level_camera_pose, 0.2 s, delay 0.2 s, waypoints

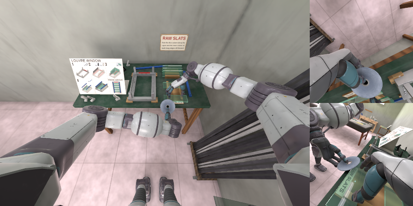R 178 677 573, 0 98 -20, -99 -2 -11, 90, tips 24 0 153, 33 111 155, 10 110 152. L 109 737 453, 1 8 100, -9 -99 8, 2, tips 21 -44 153, 34 -67 155, 8 -64 154. Base. Head 0 54. Camera 726, 0 81 59, 100 0 0
R544669393500598480401498489090t500500500i500500500m500500500 L527684363501508600491401508002t500500500i500500500m500500500 B500500500 E500500

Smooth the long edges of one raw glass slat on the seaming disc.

R546676392498598478401496489086t498505501m500502502 L551686364501509600491401509000t508465485i497515494m500505497
